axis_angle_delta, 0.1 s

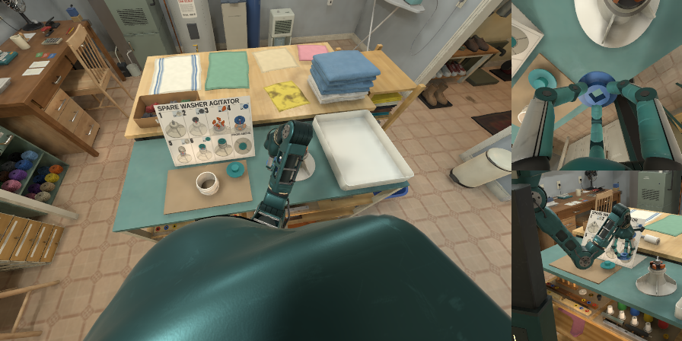R 376 -297 181, -1 0 -100, -100 4 1, 35, tips 0 -25 152, 23 13 152, -23 13 152. Camera 88 -34 767, 43 -26 -86, -51 -86 0

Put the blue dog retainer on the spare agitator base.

position: 1.8 -6.3 1.1; rotation: -0.06 -0.10 -0.99 3.0; gripper: 2.1; thumb: 0.0 0.7 -0.3; index: -0.9 -0.6 -0.4; middle: 0.9 -0.6 -0.4
